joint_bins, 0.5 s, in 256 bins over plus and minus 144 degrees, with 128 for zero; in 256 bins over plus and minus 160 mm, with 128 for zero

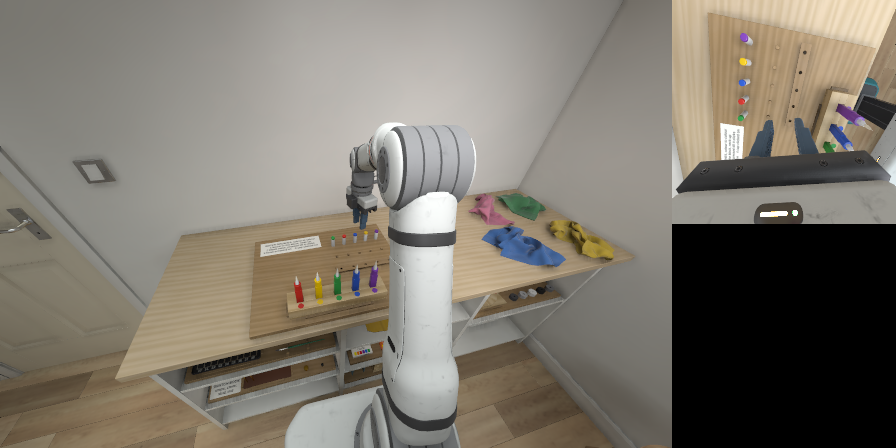R joints 7 22 94 -1 64 66, 589 -70 209, 0 -1 -100, -96 -29 1, 30. Torso joints 494. Base. Camera 8 133 679, 77 -16 -62, -20 -98 0

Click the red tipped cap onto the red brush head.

126 142 116 128 126 120 69 128 128 128 128
